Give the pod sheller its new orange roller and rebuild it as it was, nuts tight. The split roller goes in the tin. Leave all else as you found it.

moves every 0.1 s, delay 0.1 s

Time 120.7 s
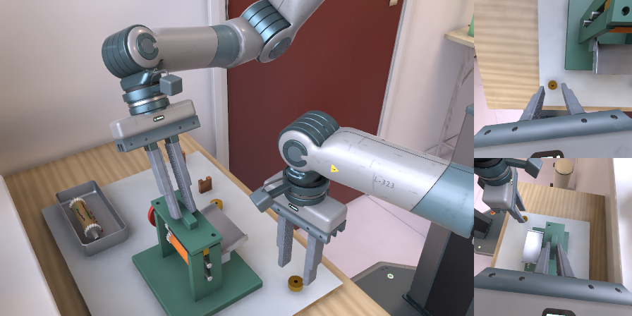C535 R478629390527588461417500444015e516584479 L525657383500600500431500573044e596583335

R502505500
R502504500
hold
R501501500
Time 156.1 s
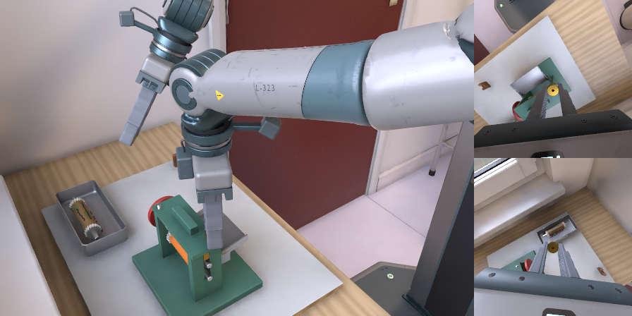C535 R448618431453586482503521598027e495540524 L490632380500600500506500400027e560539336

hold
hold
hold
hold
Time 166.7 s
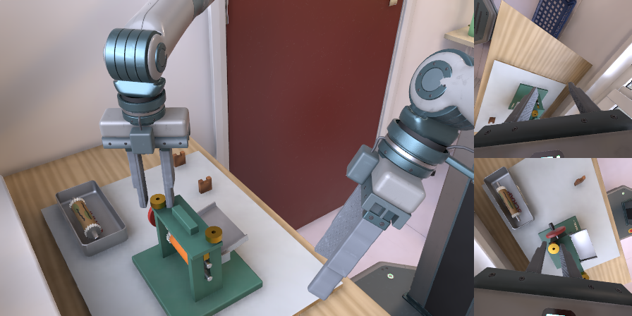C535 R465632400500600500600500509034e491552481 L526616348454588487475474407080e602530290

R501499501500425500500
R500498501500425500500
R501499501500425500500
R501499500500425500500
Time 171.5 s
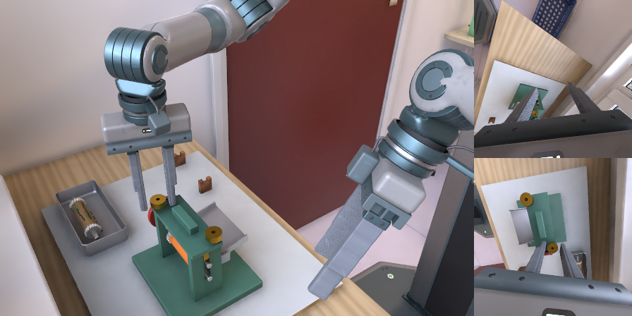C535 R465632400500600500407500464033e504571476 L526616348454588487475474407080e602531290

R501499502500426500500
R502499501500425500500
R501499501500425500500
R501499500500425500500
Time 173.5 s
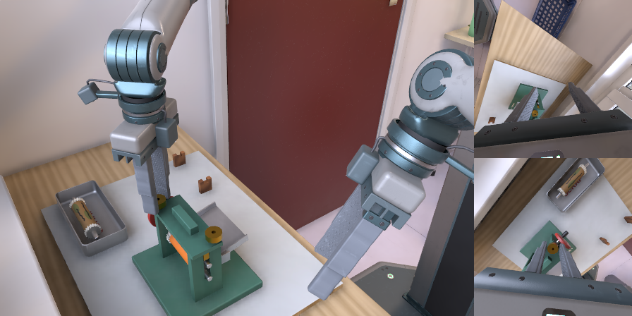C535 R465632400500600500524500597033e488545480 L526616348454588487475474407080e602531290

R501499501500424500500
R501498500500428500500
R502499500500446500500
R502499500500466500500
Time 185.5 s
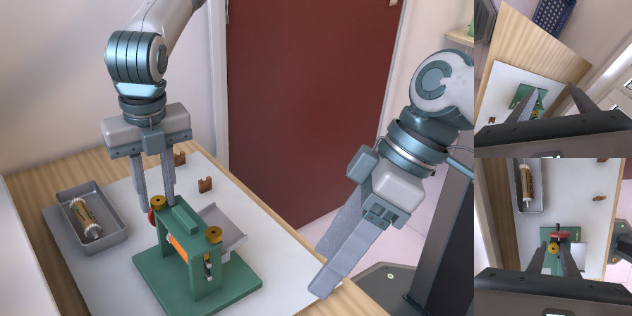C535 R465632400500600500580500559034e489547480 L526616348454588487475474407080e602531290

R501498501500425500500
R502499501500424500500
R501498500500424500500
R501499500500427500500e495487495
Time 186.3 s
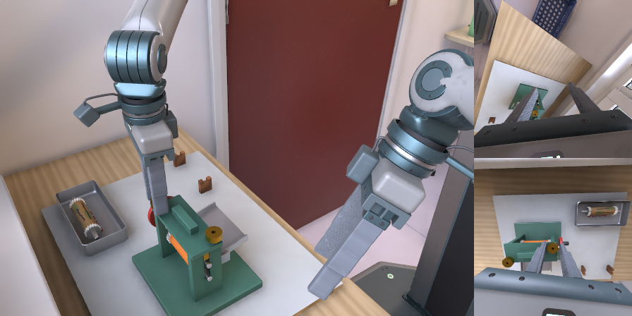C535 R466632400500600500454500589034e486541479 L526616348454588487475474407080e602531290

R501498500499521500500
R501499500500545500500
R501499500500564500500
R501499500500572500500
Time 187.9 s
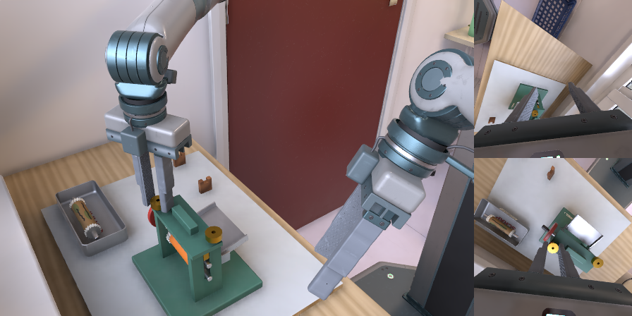C535 R466632400500600500577500437027e493556480 L526616348454588487475474407080e602531290

R501499500500576500500
R501499500500576500500
R501498500500576500500e511516494
R501498500500575500500
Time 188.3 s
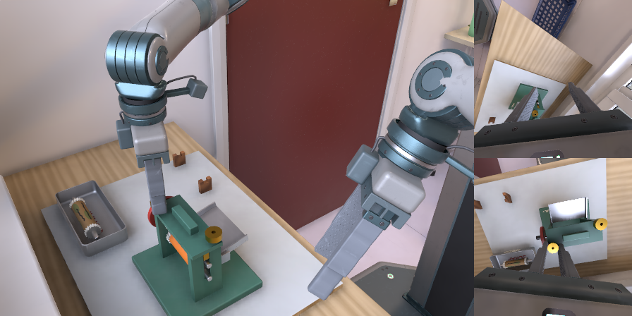C535 R466632400500600500516500401027e496560479 L526616348454588487475474407080e602531290

R501498500499569500500
R501499500499562500500
R502499500500550500500
R501499500500540500500
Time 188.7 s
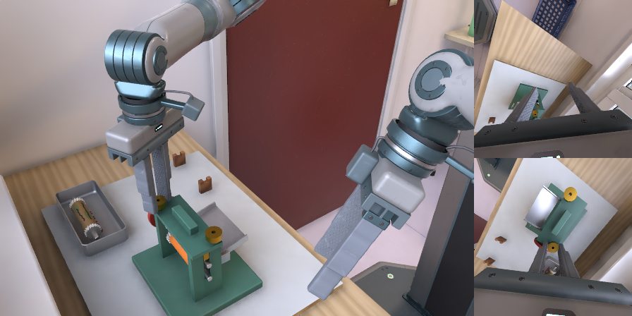C535 R466632400500600500443500418027e500566478 L526616348454588487475474407080e602531290

R501499500500526501500
hold
hold
hold
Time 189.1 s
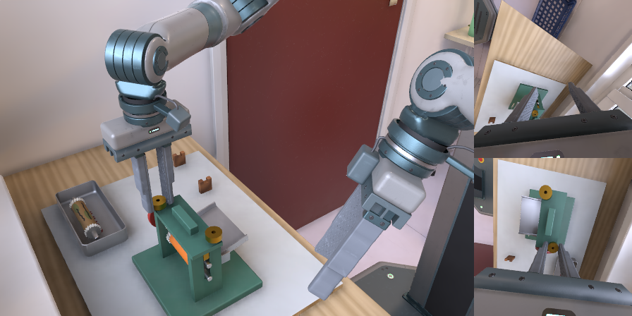C535 R466632400500600500418500443027e502569477 L526616348454588487475474407080e602531290

hold
hold
R501499500500517500500e501501496
R501499500500531500500
R501499500500530500500
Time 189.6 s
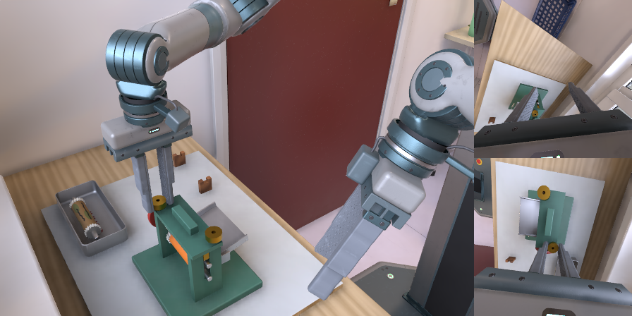C535 R466632400500600500413500450027e503569476 L526616348454588487475474407080e602531290

R500499500500520500500
R500499501
hold
hold
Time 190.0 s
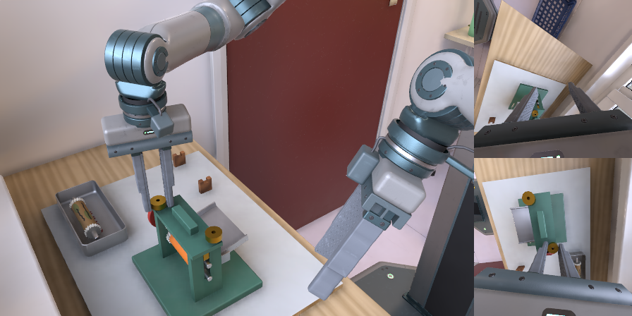C535 R466632400500600500405500469027e504570476 L526616348454588487475474407080e602531290

hold
R500499501500518500500
R500499501500531500500
R501499500499531500500
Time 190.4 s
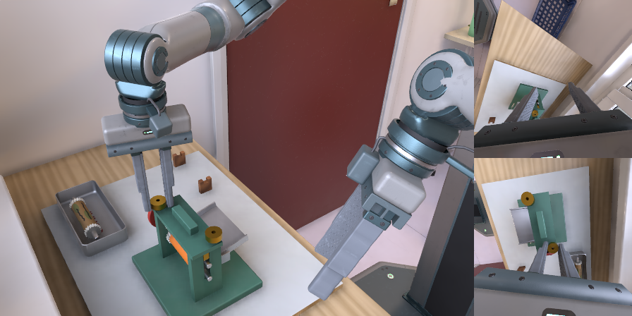C535 R466632400500600500404500473027e504570476 L526616348454588487475474407080e602531290

R501499500499520501500
hold
hold
R501499501500501500504
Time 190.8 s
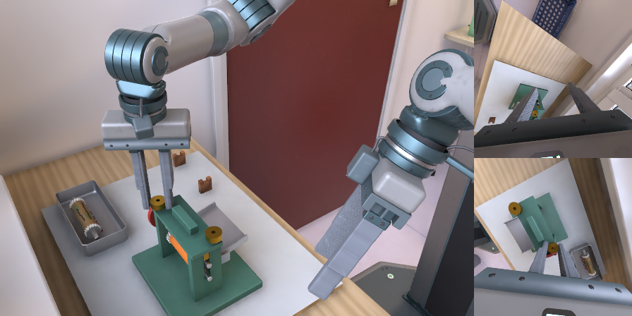C535 R466632400500600500400500499027e506573475 L526616348454588487475474407080e602531290

hold
hold
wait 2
R501499501500501500510
hold
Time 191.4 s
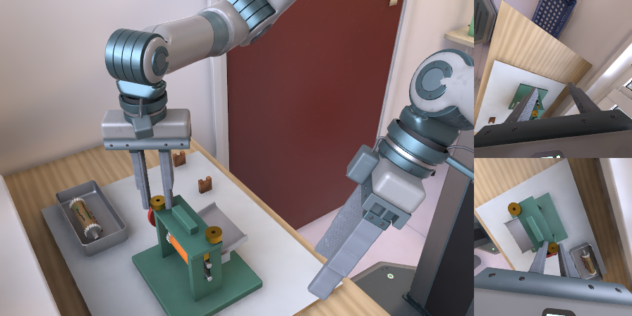C535 R466632400500600500400500500037e506573475 L526616348454588487475474407080e602531290

hold
R501499500
R501495500
R501487500
R500477501
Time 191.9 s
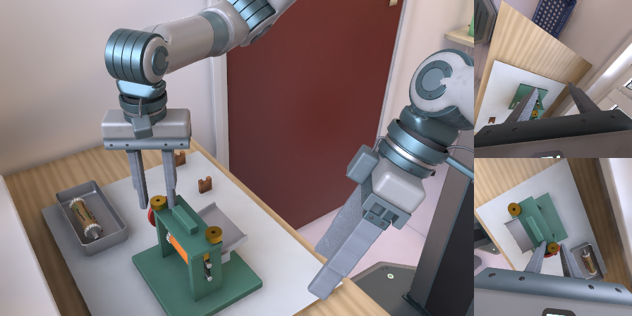C535 R466632400500600500400500500037e506573475 L526616348454588487475474407080e602531290

R500467503500500501500e490488502
R498464508499500504540
R496467517497500508540
R493475526495500512529
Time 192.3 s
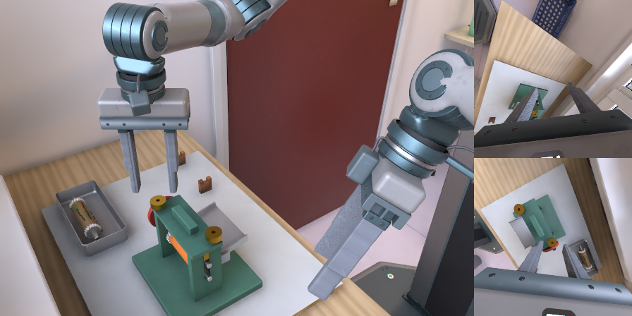C535 R465621401496600499400496501077e503570478 L526616348454588487475474407080e602531290

R490483535493500516500
R488488540492500519500
R487490543491500520500
R487491542491500520500
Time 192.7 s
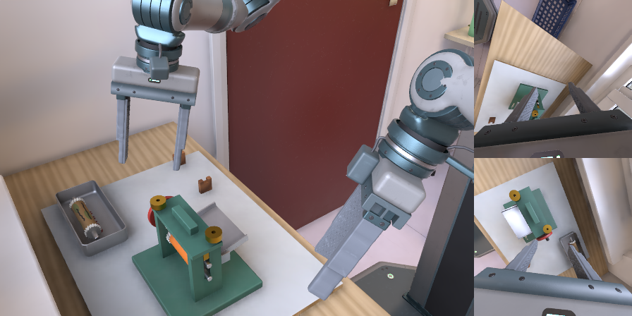C535 R461616413477597491403477502080e506572497 L526616348454588487475474407080e602531290

R488491541491500520500e527513558
R490492536492499518500e532517546
R493493530494500514500e530517534
R495494520496500510500e522511521
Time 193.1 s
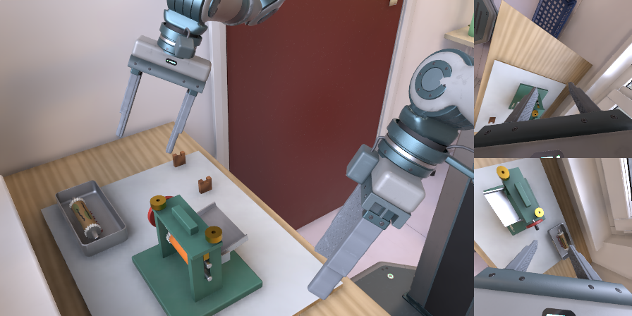C535 R458614425459589482409459504080e515577514 L526616348454588487475474407080e602531290

R497496512e512506510
Re505503503
hold
hold
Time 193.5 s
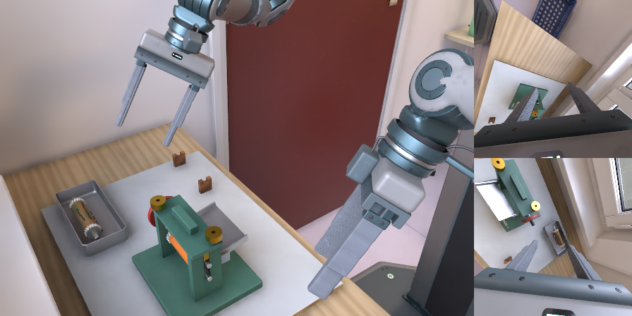C535 R457614428455587480411455505080e518578517 L526616348454588487475474407080e602530290

hold
hold
hold
hold
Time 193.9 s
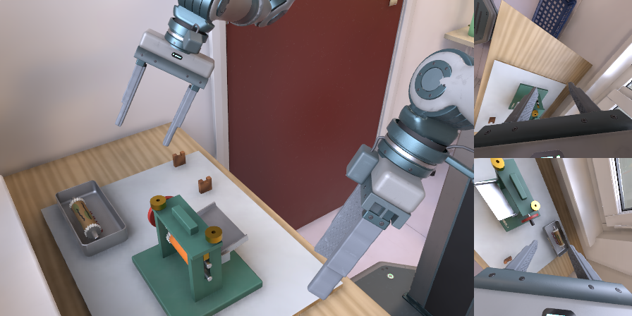C535 R457614428455587480411455505080e518578517 L526616348454588487475474407080e602531290

hold
hold
hold
hold
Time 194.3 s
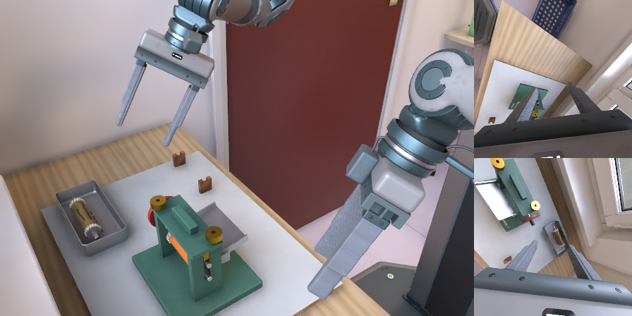C535 R457614428455587480411455505080e518578517 L526616348454588487475474407080e602531290

done
